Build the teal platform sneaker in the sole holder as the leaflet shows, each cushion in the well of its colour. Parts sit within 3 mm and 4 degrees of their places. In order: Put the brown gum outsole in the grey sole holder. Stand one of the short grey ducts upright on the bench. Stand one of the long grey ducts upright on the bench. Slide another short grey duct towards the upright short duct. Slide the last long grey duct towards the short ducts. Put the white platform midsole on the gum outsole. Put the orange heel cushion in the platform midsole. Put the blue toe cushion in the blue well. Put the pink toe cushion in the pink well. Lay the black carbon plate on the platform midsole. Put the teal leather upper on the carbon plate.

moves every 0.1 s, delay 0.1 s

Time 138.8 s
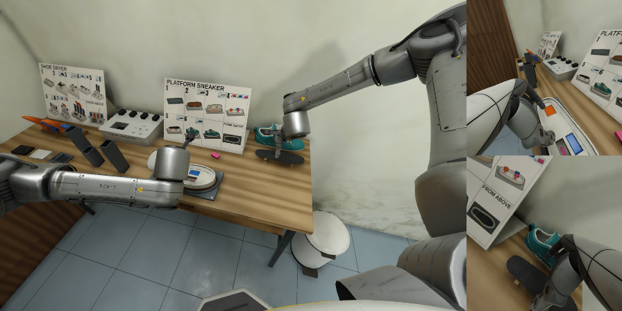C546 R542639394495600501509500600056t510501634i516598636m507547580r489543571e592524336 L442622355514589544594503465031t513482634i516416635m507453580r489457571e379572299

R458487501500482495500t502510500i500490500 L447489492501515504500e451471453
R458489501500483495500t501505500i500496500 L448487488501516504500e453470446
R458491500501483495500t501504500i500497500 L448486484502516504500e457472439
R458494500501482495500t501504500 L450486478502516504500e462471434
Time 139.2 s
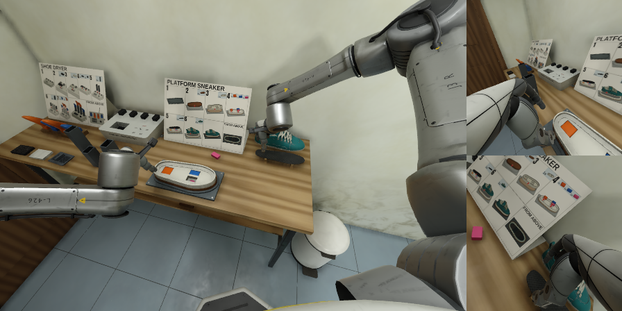C546 R525634395503600500483500599041t512511634i516589636m507547580r489543571e583521340 L420618352518589541583509445031t513482634i516416635m507453580r489457571e359559279

R458497500502482495500t500506500i500493499m500500499 L453488473502516504500e468470430
R459499500502483496500t500499500i500499500m500501500 L457491467503516504500e477474427
R459500500502483496500t500501500 L462494462503516504500e483475426
R459503500503482496500 L468499457503515503500e490476428
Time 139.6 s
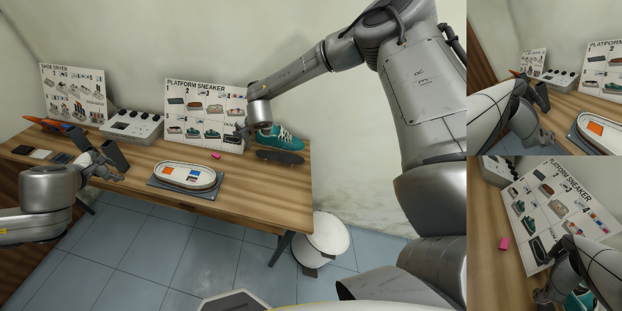C546 R507633396510599504458501591036t513514634i516585635m507547580r489543571e569520343 L401614340521589540567517427031t513482634i516416635m507453580r489457571e345547249

R459505500503482496500t500501500 L474501455503513503500e497476436
R460509500503483497500m500499500 L481504457503511502500e502478448
R462512501504484497500 L486504463502509501500
R467515501504485497500 L491504471501507501500
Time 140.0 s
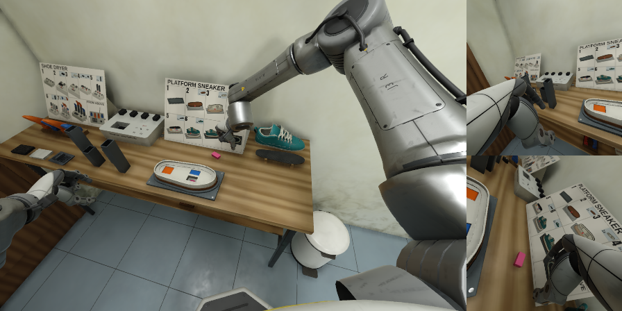C546 R489636397515598512436501576037t513514634i516587636m507547581r489543571e554522346 L391614322524589540551523417031t513482634i516416635m507453580r489457571e344537222

R473515500503487498500e481522504 L494503480500505500500
R480512500502491499500e493523504 L497501490
R487509500502494500500e496519503 L500500497500501500500
R494505499 L501499499
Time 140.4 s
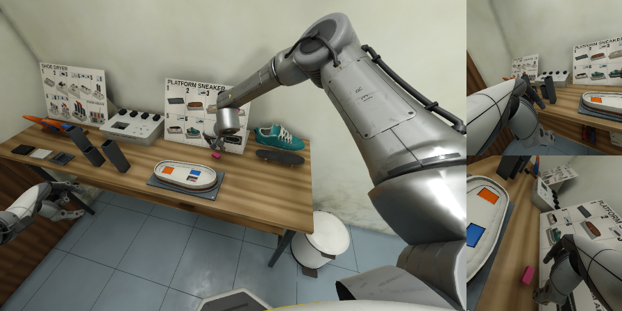C546 R478642398516597518424501565036t513514634i516587636m507547580r489543571e545530347 L388616315526589539546524415031t513482634i516416635m507453580r489457571e345531213

L501499499
hold
R502499499500499500500
hold
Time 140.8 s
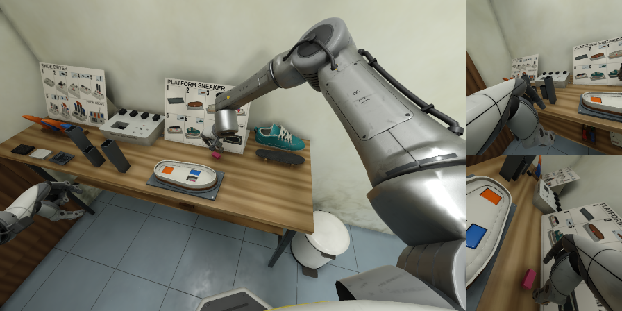C546 R476642398516597519422500563036t513514634i516587636m507547580r489543571e545532347 L388615315526589539546524414031t513482634i516416635m507453580r489457571e345531212

hold
hold
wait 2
R503499499 L502499499
hold
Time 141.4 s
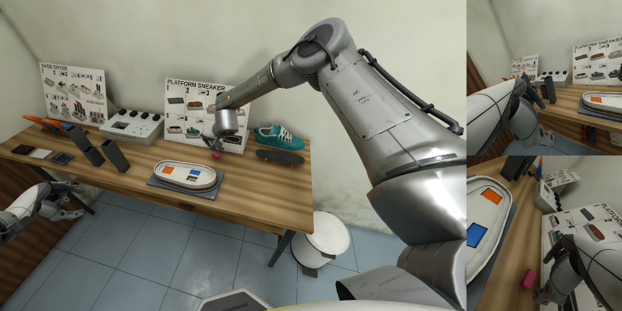C546 R477643398516597519422500563036t513514634i516587636m507547580r489543571e545532347 L388615315526589539546524414031t513482634i516416635m507453580r489457571e345531212

hold
hold
R502507498501500502500t500499500i500501500
R503515498502500503500
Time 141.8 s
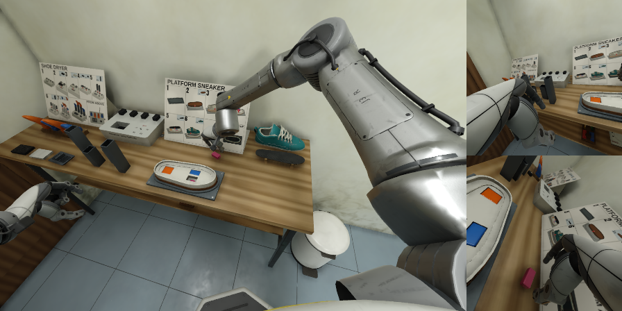C546 R477643398515597519422500563036t513514634i516587636m507547580r489543571e545532347 L388615315526589539546524414031t513482634i516416635m507453580r489457571e345531212

R503518498502500503500
R502517498
R501514498
R500510499
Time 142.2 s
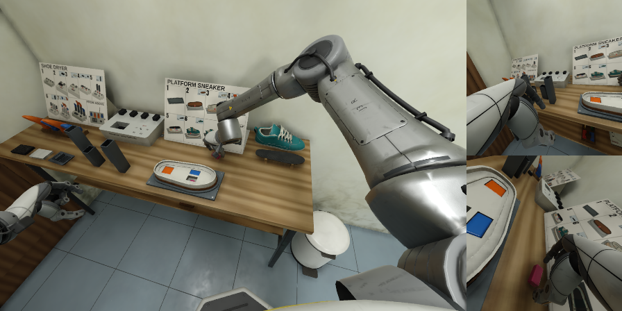C546 R477651398512597521422497563037t513514634i516588636m507547580r489543571e547539348 L388615315526589538546524414031t513482634i516416635m507453580r489457571e345531212

R501505499
R501501499
hold
hold
Ri500498500
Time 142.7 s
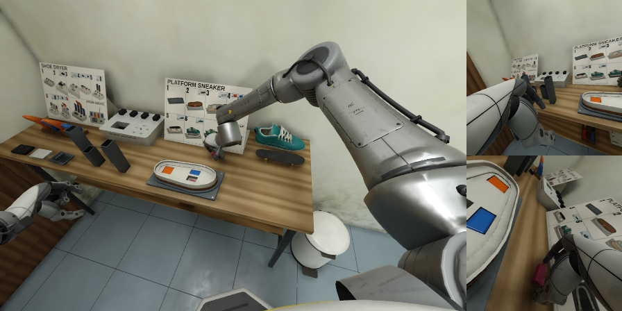C546 R477653398512597521422496563037t513514634i516588636m507547580r489543571e547542349 L388615315526589539546524414031t513482634i516416635m507453580r489457571e345531212

Rt501504500i500495500
hold
Ri500495500
Rt500502500i500494500
Rt500502500i500494499
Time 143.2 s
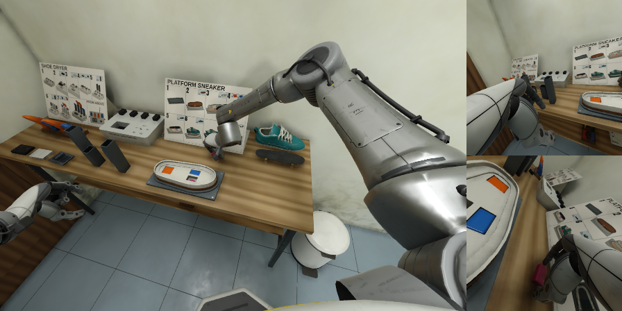C546 R477653398512597521422496563031t513517634i516582636m507547580r489543571e547542349 L388615315526589539546524414031t513482634i516416635m507453580r489457571e345531212

Rt501503500i500494499
Rt501504500i500494500
Rt501504500i500496500
Rt500501500i500501500
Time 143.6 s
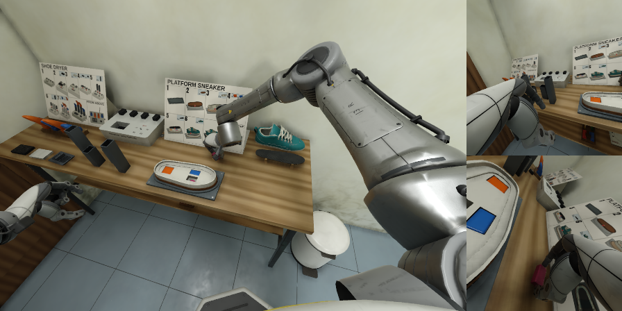C546 R477653398512597521422496563025t514520634i516577635m507547580r489543571e547542349 L388615315526589539546524414031t513482634i516416635m507453580r489457571e345531212

Rt500505499i500496499m500500499r500500499
Rt501510499i501491498m500500497r500500497
R501498499t500512498i501487497m500500496
R501489497500499500500t500511498r500500497
R499479494t501513498i502487497m500500497r500500497
R494470485500496500500t501513498m500500497r500500497
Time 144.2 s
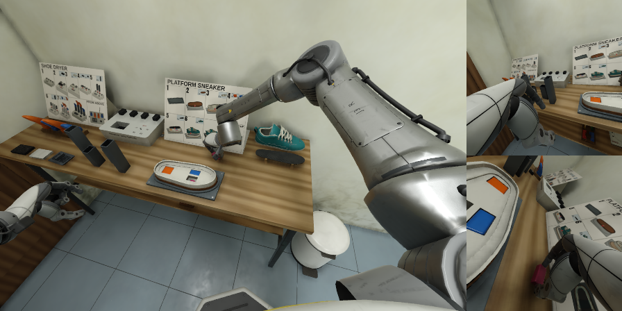C546 R477651397512597521422496562023t514522634i516575635m507547577r489543568e547540348 L388615315526589538546524414031t513482634i516416635m507453580r489457571e345531212

R488466474500492500500t501513498m500500497r500500497
R483470464500489500500t501513498i501487497m500500497r500501497
R479477456500487500500t501513498m500500497r500501497
R476485452499486500500t501513498m500500497r500501497
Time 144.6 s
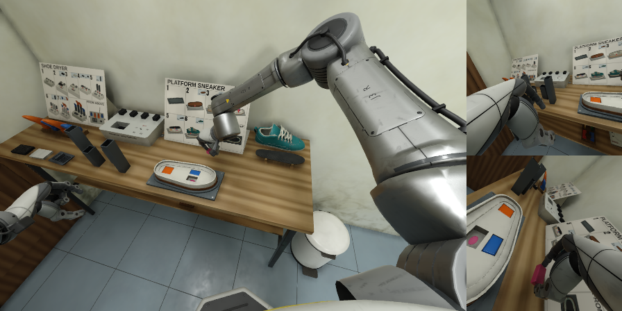C546 R472638388510597523416496554023t514522634i517575635m507547573r489544564e548529347 L388615315526589539546524414031t513482634i516416635m507453580r489457571e345531212

R476491453499486500500t500513498m500500497r500501498
R479499457499487499500t500513498m500501497r500501498
R482503464500489500500t501513498r500502499
R488505473500492500500t501513497m500502499
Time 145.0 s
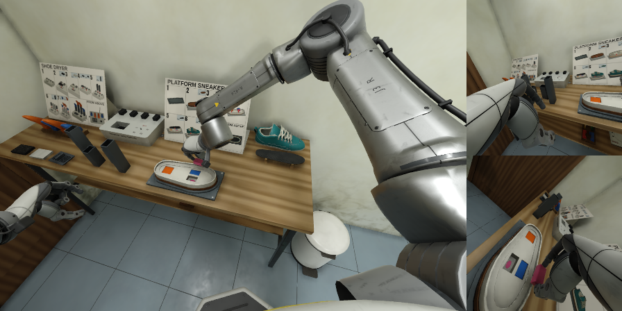C546 R460634367505597524406497534023t514522634i517575635m507547569r489545561e544526346 L388615315526589539546524414031t513482634i516416635m507453580r489457571e345531212

R492505481499494500500t500513497
R496503490t500513497
Rt500513498
Rt500513498
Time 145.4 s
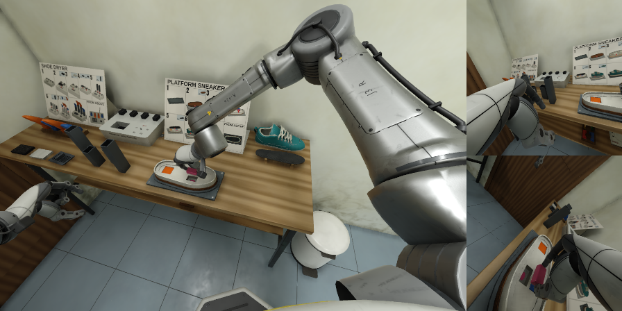C546 R457636361503597524404497527024t514522634i516575635m507549568r489547560e542527346 L389615315526589539546524414031t513482634i516416635m507453580r489457571e345531212

R502499499t500513498
R501500498t500513498
R499505495t500513498
R497510493t500513498
R498512494501500500500t500513498
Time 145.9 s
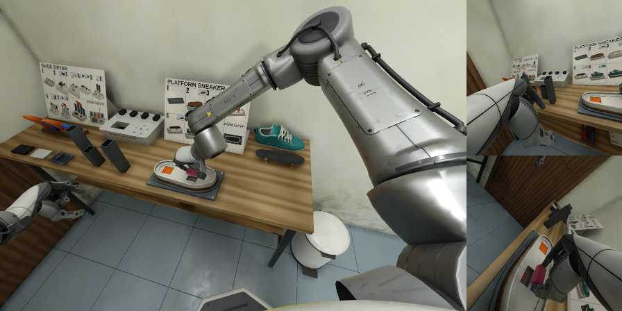C546 R456637360503597524404497527024t514522634i517575635m507549568r489547560e542529347 L388615315526589539546524414031t513482634i516416635m507453580r489457571e345531213

R499512496t500513498
R501510498t500513498
R501508499t500513498
R502506499t500513497
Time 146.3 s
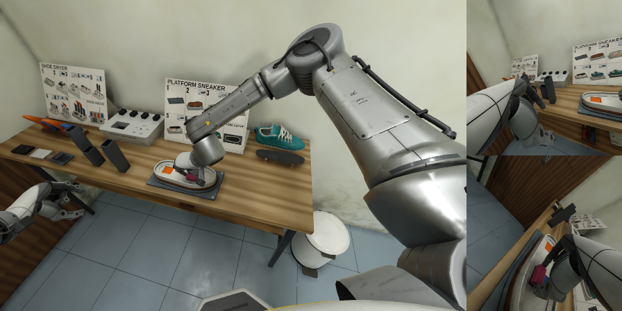C546 R456643359504597524404497527024t514522634i517575635m507549568r489547560e541534347 L388615315526589539546524414031t513482634i516416635m507453580r489457571e345531212

R501505499t500513497
R502503499t500513498
Rt500513498
Rt500513498
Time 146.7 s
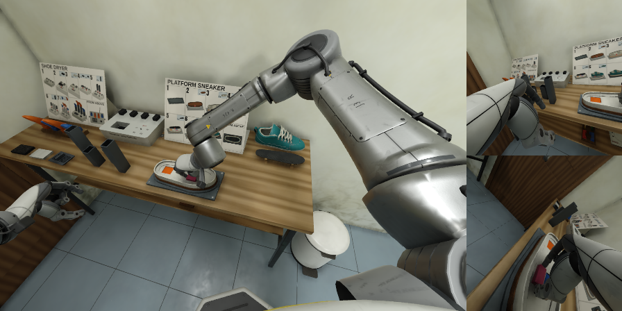C546 R456645359504597524404497527024t514522634i516575635m507549568r489547560e541536348 L388615315526589539546524414031t513482634i516416635m507453580r489457571e345531213

Rt500513498
Rt500513498
Rt500513498
Rt500510498i501491498
Rt500503500i500497500
Rt500499500i500501500
hold
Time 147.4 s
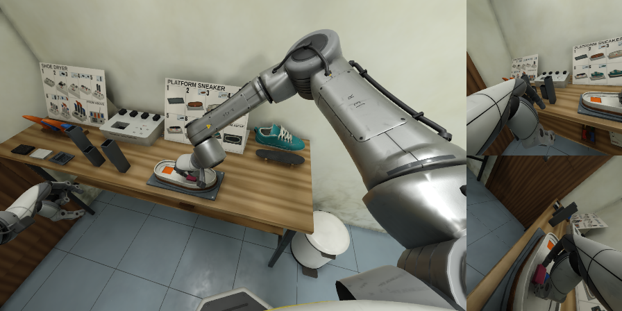C546 R456645359504597524404497527025t514522634i516577635m507549568r489547560e541536348 L388615315526589539546524414031t513482634i516416635m507453580r489457571e345531213

Rt500498500
Ri500500499
Rt499496500i500502500
Rt499494500i500504500
Rt499493500
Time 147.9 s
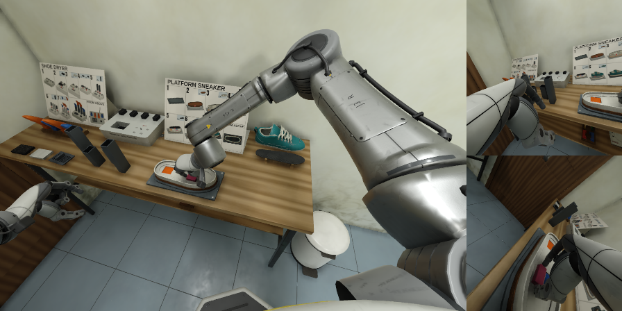C546 R456645359504597524404497527028t514520634i516578635m507549568r489547560e541536348 L388615315526589539546524414031t513482634i516416635m507453580r489457571e345531213

Rt499494500
R502499499
R502493499
R501484499
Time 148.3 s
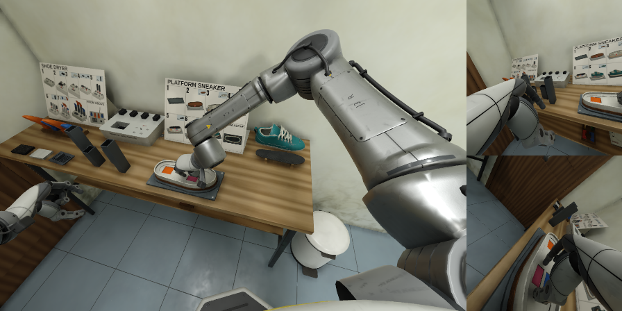C546 R456645359504597524404497527034t513515634i516581635m507549568r489547560e541536348 L388615315526589539546524414031t513482634i516416635m507453580r489457571e345531213

R501476501t500502500i500501500m500499504r500498504
R502473502t501504500i500502500m500499506r500499506
R502475503m500500506r500499506e496473494
R502480503m500500506r500499506
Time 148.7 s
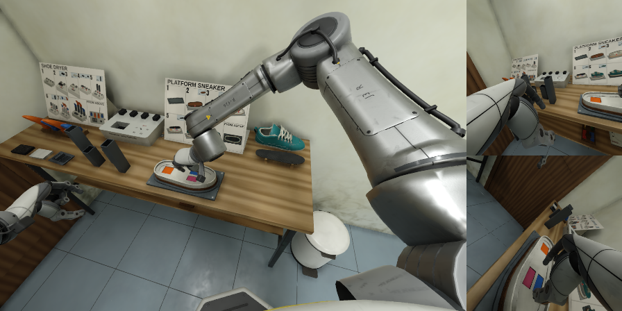C546 R456636359503597525404496527034t513515634i516582635m507548572r489545564e542528347 L388615315526589539546524414031t513482634i516416635m507453580r489457571e345531212

R501489501m500499506r500498505
R501496500
Rm500499503
Rm500500501
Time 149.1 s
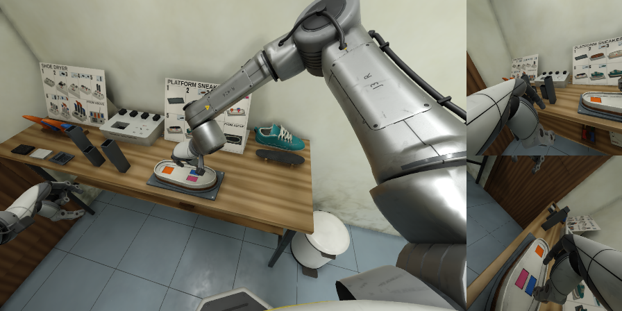C546 R456631360503597525404497527032t513517634i516583635m507547579r489543571e541522345 L388615315526589539546524414031t513482634i516416635m507453580r489457571e345531213

Ri500501500
Rt500498501i501505501m500500504r500500501
Rt498489502i503512502m499503522r500498514
Rt497480501i505521501m498525545r498511542
Rt497479499i506520499m499550547r498541557
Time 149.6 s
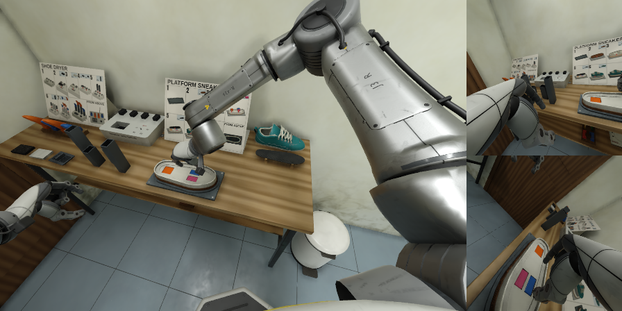C546 R456631360503597525404497527043t512511635i518592637m506547594r489541580e541522345 L388615315526589539546524414031t513482634i516416635m507453580r489457571e345531212

Rt498483498i506513499m501560531r497567544
Ri504509498r500551519
Rm501521501r502526501
Rr502513498
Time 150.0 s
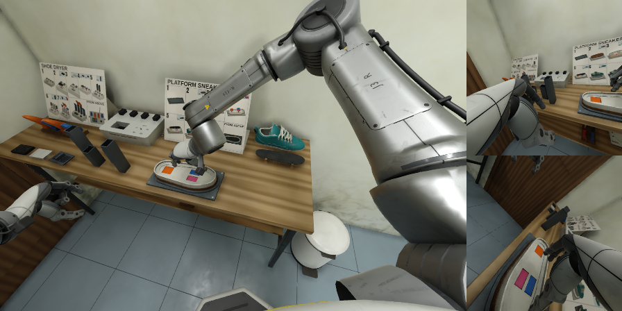C546 R456631360503597524404497527103t509490633i525611635m506609636r487603633e541522345 L388615315526589539546524414031t513482634i516416635m507453580r489457571e345531212

R503500499t501504501i500501500m500498500r501503498
R509500502499503500500t501507501i500498500m500493500r500496499
R517501505499507501500t502510501i500494500m500489500r500490500
R526502509498511501500t502510500i500491500m500489500r500495500
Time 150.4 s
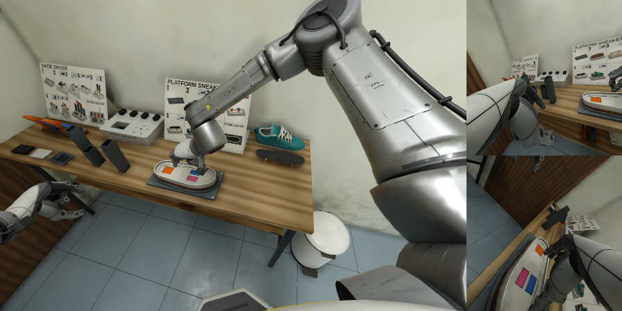C546 R458631361504597524404497529099t509494634i525609636m506609635r488607631e543522345 L389615315526589539546524414031t513482634i516416635m507453580r489457571e346531212

R532503511497514501500t500503500i500491500m500495500r500495500
R537503513496516501500t500502500i500497500m500496500
R539503513496517501500t500502500i500497500
R539503514497518502500t500507500i500499500
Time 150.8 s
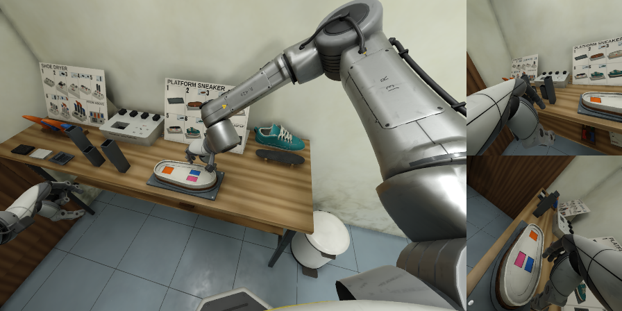C546 R470633365506598519412497547082t510501634i525599636m506599635r488599631e554525346 L388615315526589539546524414031t513482634i516416635m507453580r489457571e345531212

R539504514497518502500t500499500i500501500
R540504514497518502500t500500499i500499500
R540503514497517502500t500508500i500496500m500497500
R540502514497517502500t500499500i500501500m501500500e526502495
